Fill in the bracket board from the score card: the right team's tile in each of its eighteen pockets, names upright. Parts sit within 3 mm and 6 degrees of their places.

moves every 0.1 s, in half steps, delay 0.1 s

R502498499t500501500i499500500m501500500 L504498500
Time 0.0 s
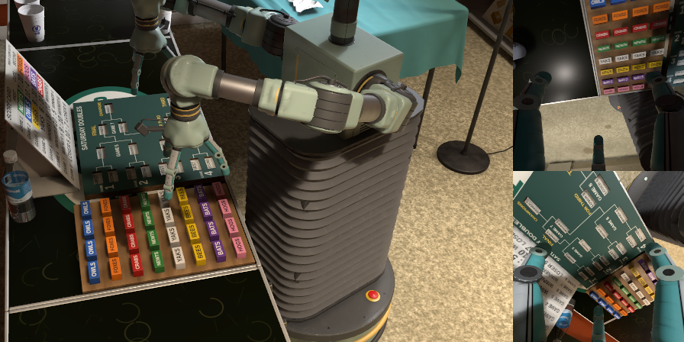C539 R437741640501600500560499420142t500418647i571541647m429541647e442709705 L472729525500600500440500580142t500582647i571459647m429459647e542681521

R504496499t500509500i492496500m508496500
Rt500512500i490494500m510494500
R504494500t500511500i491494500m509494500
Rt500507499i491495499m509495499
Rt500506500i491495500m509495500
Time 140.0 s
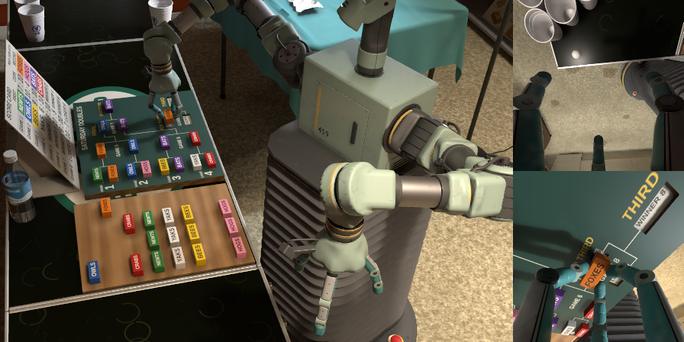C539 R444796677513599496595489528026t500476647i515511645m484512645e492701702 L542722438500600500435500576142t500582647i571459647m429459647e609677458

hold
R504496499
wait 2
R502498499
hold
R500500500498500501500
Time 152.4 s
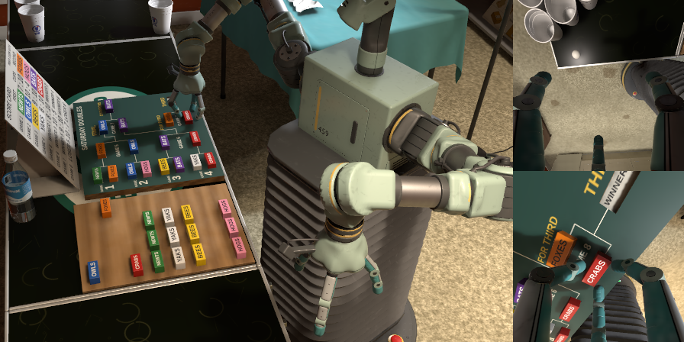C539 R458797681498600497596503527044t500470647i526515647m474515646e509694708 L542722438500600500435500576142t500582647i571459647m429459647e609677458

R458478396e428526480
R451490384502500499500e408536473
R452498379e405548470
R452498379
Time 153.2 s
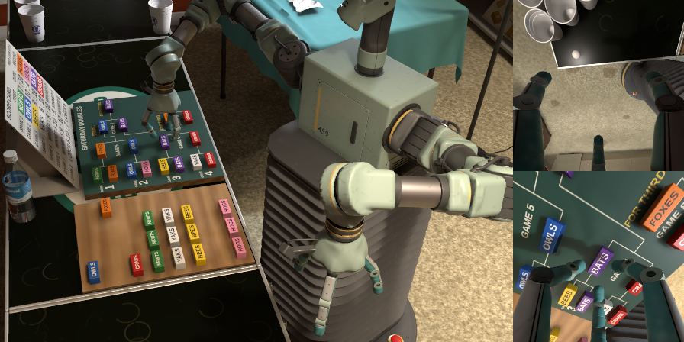C539 R442792643498600498596502527045t500469647i526516647m474515646e482707697 L542722438500600500435500576142t500582647i571459647m429459647e609677458

R452498379502500499500
R452498379
R452496379
R452496381
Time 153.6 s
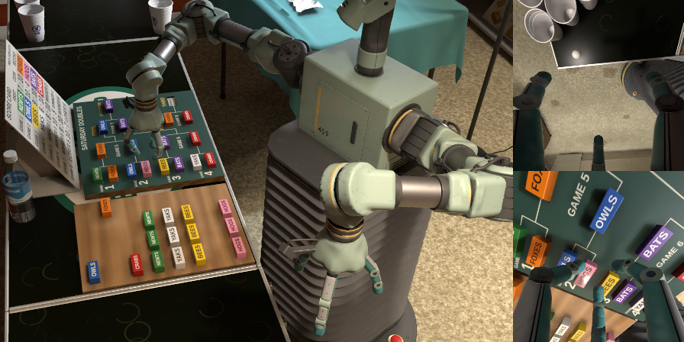C539 R433792620499600499596501527045t500469647i526516647m474515646e466721683 L542722438500600500435500576142t500582647i571459647m429459647e609677458

R452496381
R452496381e437530381
R452496381502500499500e445522378
R454496385
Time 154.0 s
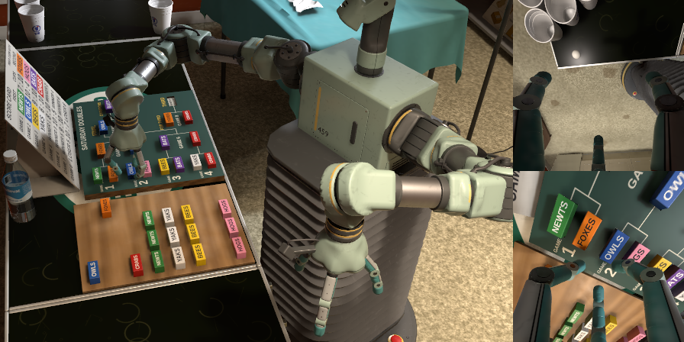C539 R424792599500600499596501527045t500469647i526516647m474515646e453730664 L542722438500600500435500576142t500582647i571459647m429459647e609677458

R458500396
R465502413
R477510440
R487516466
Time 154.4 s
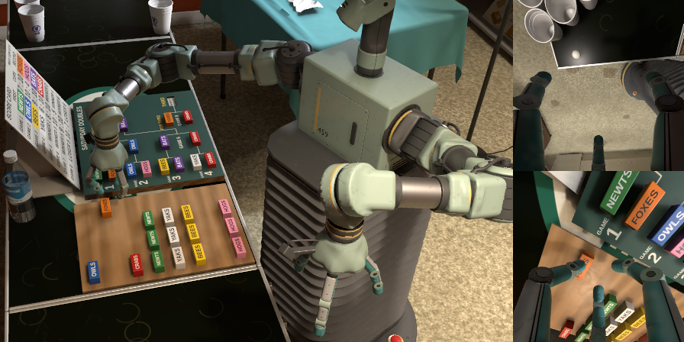C539 R416792579501600500596499527045t500469647i526516647m474515646e446732643 L542723438500600500435500576142t500582647i571459647m429459647e609677458

R495512487
hold
hold
R503498501500498500500
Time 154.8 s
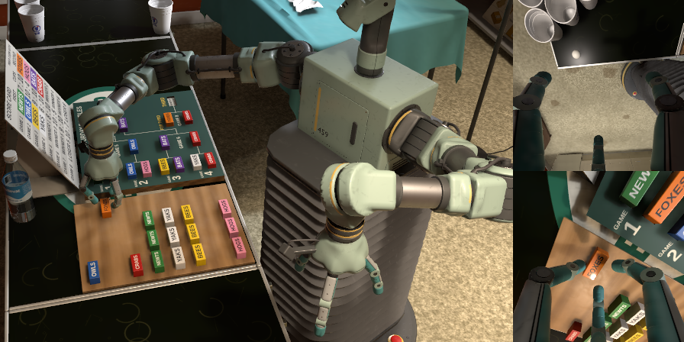C539 R414795574500600500596500527045t500469647i526516647m474515646e446734638 L542722438500600500435500576142t500582647i571459647m429459647e609677458

hold
hold
R502514499
R502528499t500504500i496497500m503498500
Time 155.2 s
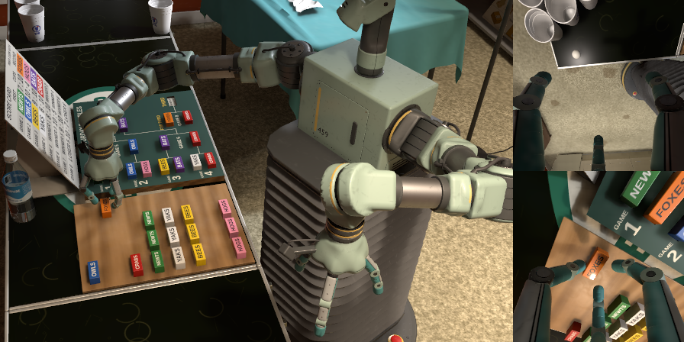C539 R414795574500600500596500528045t500469647i526516647m474515646e446734638 L542722438500600500435500576142t500582647i571459647m429459647e609677458

R503534501t500505500i495497500m504498500
R501524502t500505500i495497500m504498500
R501512502t500505500i495497500m504498500
Rt500505500m504497500
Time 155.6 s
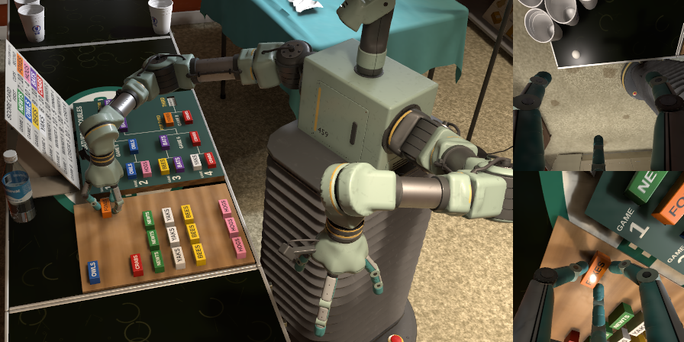C539 R414801574500600500596500528035t500474647i522513647m478513647e446736637 L542722438500600500435500576142t500582647i571459647m429459647e609677458

Rt500502499i497498498m502498499
Rt500505497i494495496m505496497
Rt500506497i494495496m506496497
Rt500507498i495495498m505496498
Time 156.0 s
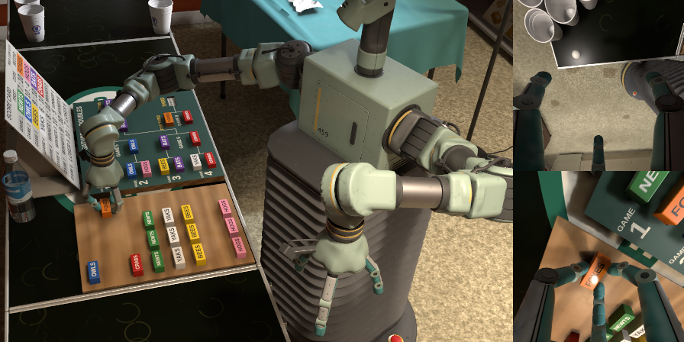C539 R414801574500600500596500528029t500475646i517511645m481512645e446737637 L542722438500600500435500576142t500582647i571459647m429459647e609677458

Ri498496500m502496499
Rt500507498i499495500
R501496502i499495499m501495499
hold
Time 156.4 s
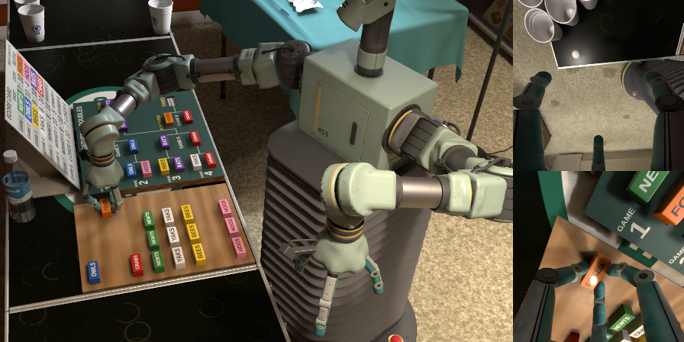C539 R414801574500600500596500528027t500476647i516511646m483512645e446737637 L542722438500600500435500576142t500582647i571459647m429459647e609677458

hold
R503476503
R503454507
R509438535i500494499m500495499
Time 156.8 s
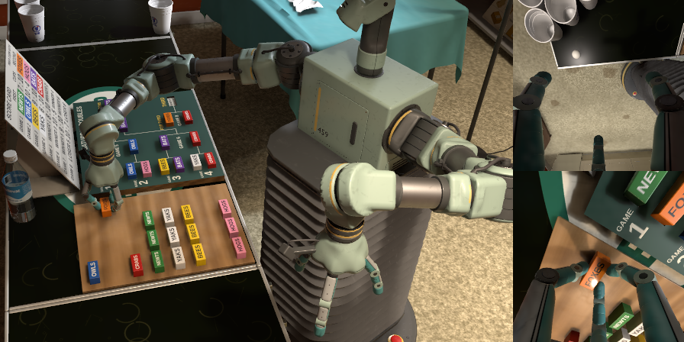C539 R414799575500600500596500528027t500475647i516511646m483511645e446736638 L542723438500600500435500576142t500582647i571459647m429459647e609677458

R517440566499500498500
R523458600
R527478616499500496500
R529494626
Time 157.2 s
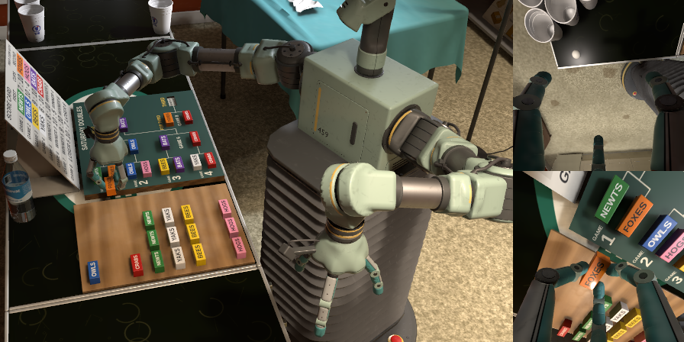C539 R417790587500600500596500528027t500475647i516510646m482511645e447730648 L543722438500600500435500576142t500582647i571459647m429459647e609677458

R530500628500500496500
R529498626
R531498625500500496500
R531498625499500496500
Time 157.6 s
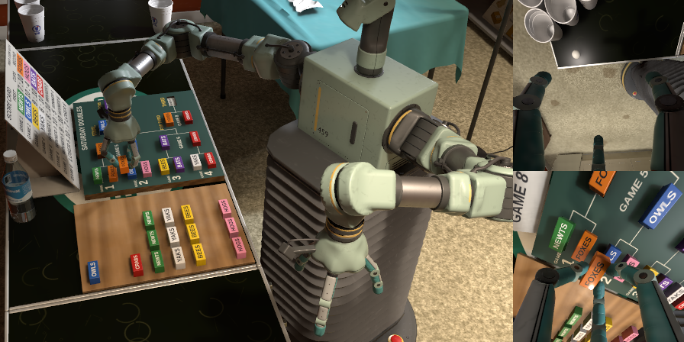C539 R422790610502600499596498528027t500475647i516510646m482511645e456726669 L542722438500600500435500576142t500582647i571459647m429459647e609677458

R531498627499500496500
R531496627499500496500
R529496626499500496500
R529496626500500496500
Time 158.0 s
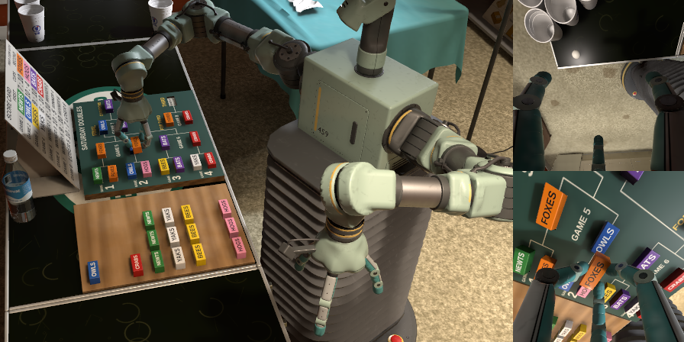C539 R427790633505600498596496528027t500475647i516510646m482511645e468718686 L542722438500600500435500576142t500582647i571459647m429459647e609677458

R529498626500500496500
R531498625500500496500
R531498625499500496500
R531496625499500496500e560462535
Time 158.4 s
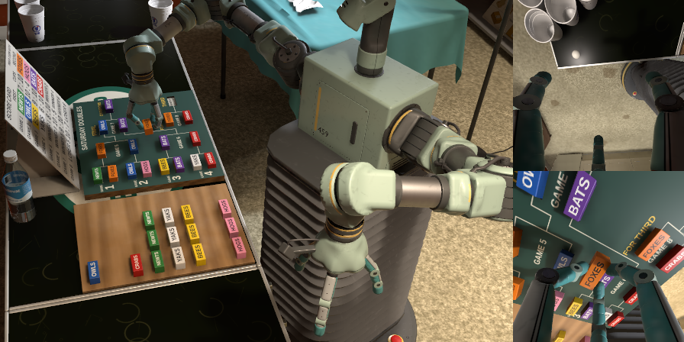C539 R432790656507600498596493528027t500475647i516510646m482511645e480709696 L542722438500600500435500576142t500582647i571459647m429459647e609677458

R530496628499500496500e556470530
R531496625e552474525
R531498625500500496500e546480521
R531496625
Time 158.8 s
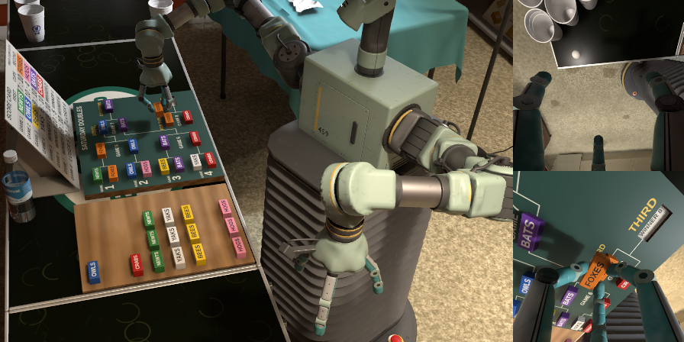C539 R438790682510599497596491528027t500475647i516510646m482511645e494701703 L542722438500600500435500576142t500582647i571459647m429459647e609677458

R529498622
R527508610499500498500
R521518588499500498500
R515526556501500497500
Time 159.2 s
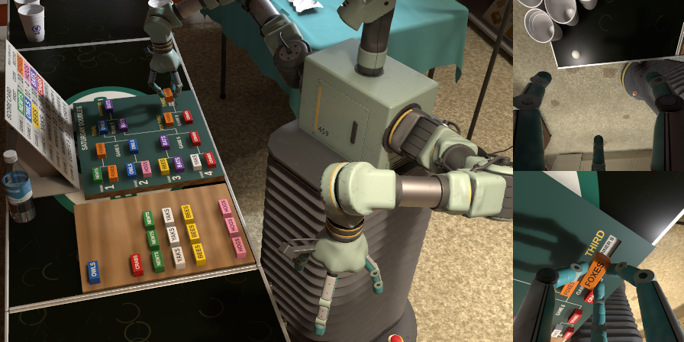C539 R442791701511599496595490528027t500475647i516510646m482511645e498700705 L542722438500600500435500576142t500582647i571459647m429459647e609677458

R508528527501500497500
R503518507
hold
R502498499
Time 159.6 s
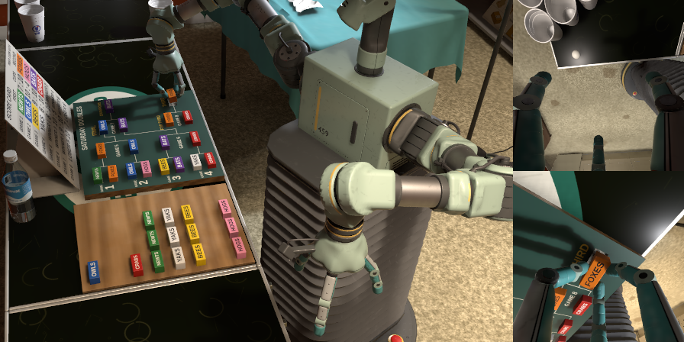C539 R443796706513599496595489528027t500475647i516510646m482511645e497702705 L542722438500600500435500576142t500582647i571459647m429459647e609677458

hold
hold
R504502499501502504500
R503506497503504507500
R505508496
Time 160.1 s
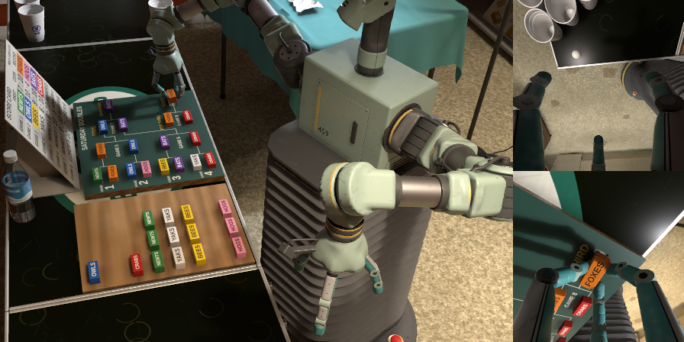C539 R443796706512599497596490527027t500475647i516510646m482511645e497702705 L542722438500600500435500576142t500582647i571459647m429459647e609677458

R504506499
R501502502
R495500504499500503500
R499502503501500508500
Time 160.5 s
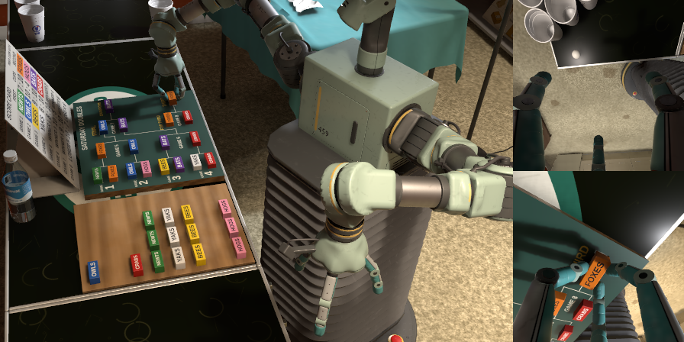C539 R443798706510600498596491526027t500475647i516510646m482511645e498702705 L542722438500600500435500576142t500582647i571459647m429459647e609677458

R503504501503500514500t500506498i500496500m499497500
R508508499503500520500t500502499i500499500m500499500
R510510498504500522500t500499500i501500500m499500500e542502516
R507506497503500518500t500498500i502501500m498501500
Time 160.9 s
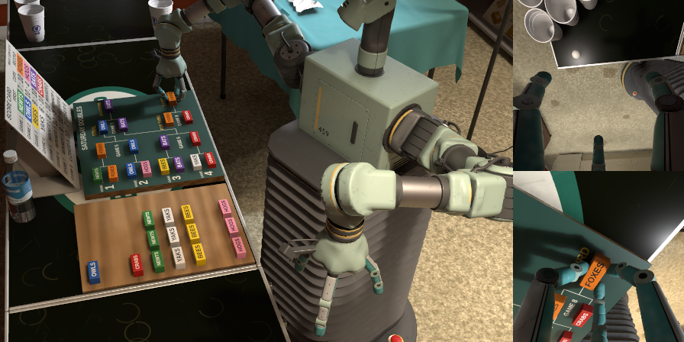C539 R443799706501600499597500526028t500475647i516511646m482512645e501702707 L542722438500600500435500576142t500582647i571459647m429459647e609677458

Rt500497500i504501500m497501500
Rt500496500i505502500m496502500
Ri508503501m493503501
Rm492503501
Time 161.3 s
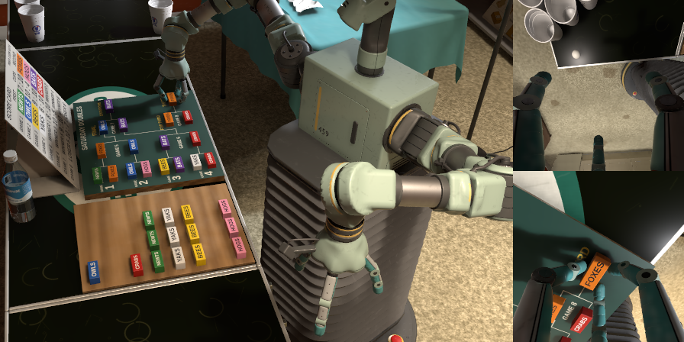C539 R444800706495600500596505526036t500470647i520513646m479513645e506702708 L542722438500600500435500576142t500582647i571459647m429459647e609677458

Ri505502501m492503502
Ri504502500m493503501
R503488501i504502500m494502501
R503466501i502501500
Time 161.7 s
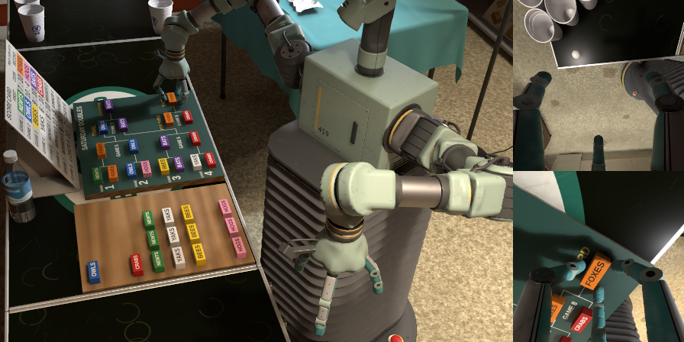C539 R444800706495600500596505526045t500469647i526515646m473515646e506702708 L542722438500600500435500576142t500582647i571459647m429459647e609677458

R497436499t500493499i506504500m492504500
R488406496m496503500
R478394493i504502500m499502500
R470398490t500498500e496466491
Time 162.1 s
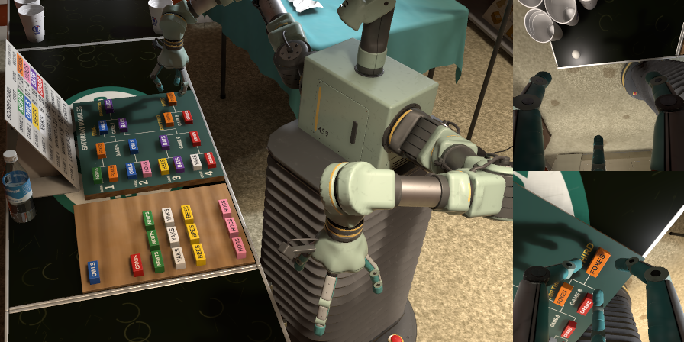C539 R442788706495600500596505526059t500463646i532519646m466519646e508697708 L542722438500600500435500576142t500582647i571459647m429459647e609677458

R471416492i501500500e490476491
R478438493e491484493
R486462497
R495480498
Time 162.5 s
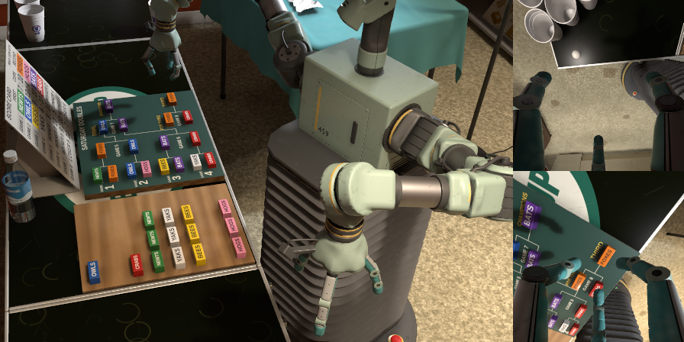C539 R437774704495600500596505526060t500462646i533519646m467519646e507692707 L542722438500600500435500576142t500582647i571459647m429459647e609677458

hold
hold
hold
hold
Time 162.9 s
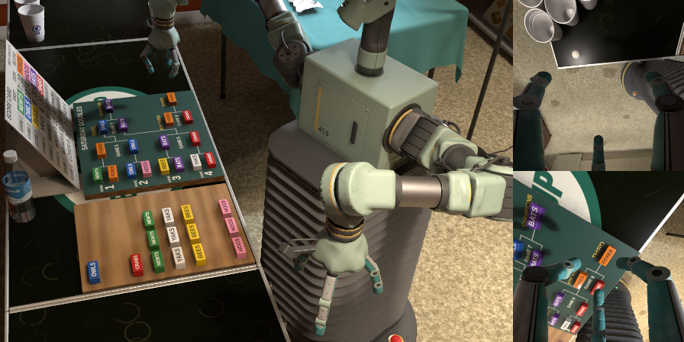C539 R437772704495600500596505526060t500462646i533519646m467519646e507691706 L542722438500600500435500576142t500582647i571459647m429459647e609677458

hold
hold
hold
hold
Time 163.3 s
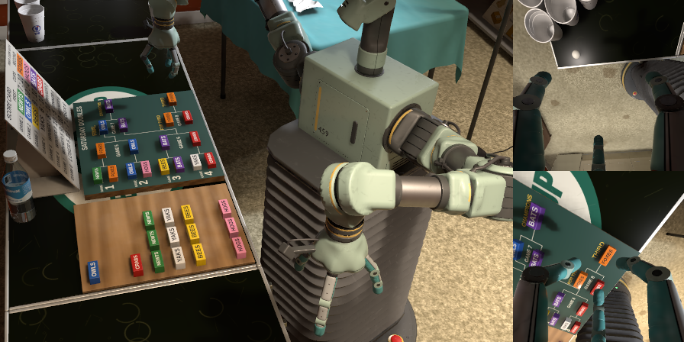C539 R437772704495600500596505526060t500462646i533519646m467519646e507691706 L542722438500600500435500576142t500582647i571459647m429459647e609677458

hold
hold
hold
hold
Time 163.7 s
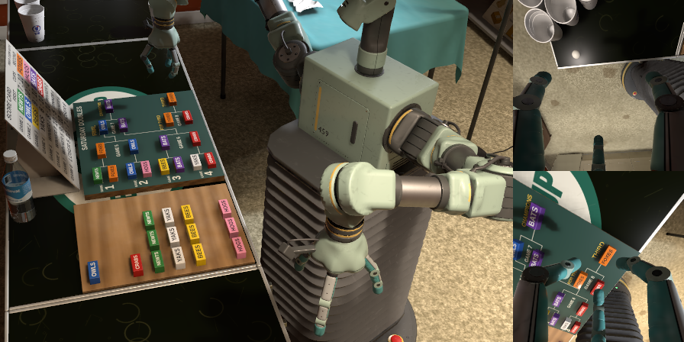C539 R437772704495600500596505526060t500462646i533519646m467519646e507691706 L542722438500600500435500576142t500582647i571459647m429459647e609677458

done
